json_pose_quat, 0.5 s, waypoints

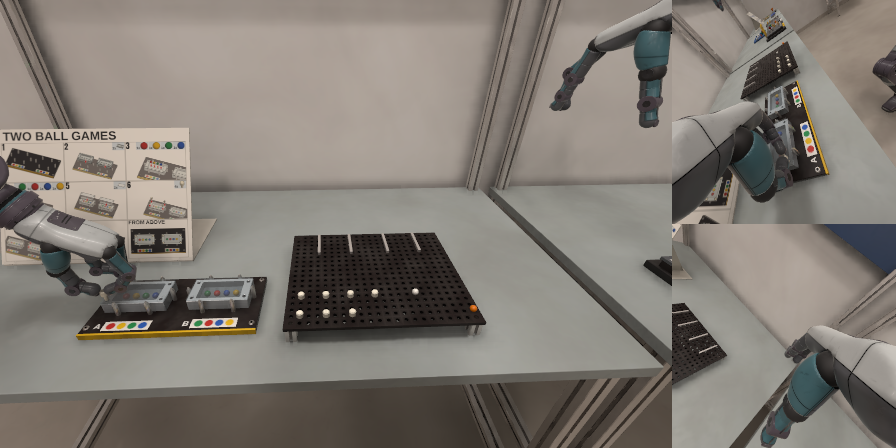R 602 -676 1138, 0 0 -100, 100 0 0, 119, tips 21 -14 152, 30 130 154, 6 130 155. L 809 179 851, 1 3 -100, 14 99 3, 0, tips 24 -44 133, 27 -70 136, 9 -55 80. Base. Head -23 31. Camera 262 -35 1246, 79 -34 -52, -39 -92 0
{"right": {"position": [0.602, -0.676, 1.138], "rotation": [0.002, 0.707, 0.707, -0.001], "gripper": 0.119, "thumb": [0.021, -0.014, 0.152], "index": [0.030, 0.130, 0.154], "middle": [0.006, 0.130, 0.155]}, "left": {"position": [0.809, 0.179, 0.851], "rotation": [0.006, 0.068, 0.998, 0.016], "gripper": 0.000, "thumb": [0.024, -0.044, 0.133], "index": [0.027, -0.070, 0.136], "middle": [0.009, -0.055, 0.080]}, "base": [0.000, 0.000, 0.000], "head": [-0.405, 0.543]}

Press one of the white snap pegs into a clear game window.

{"right": {"position": [0.603, -0.676, 1.138]}, "left": {"position": [0.809, 0.179, 0.838], "thumb": [0.025, -0.051, 0.130], "index": [0.028, -0.062, 0.132], "middle": [0.009, -0.056, 0.079]}}
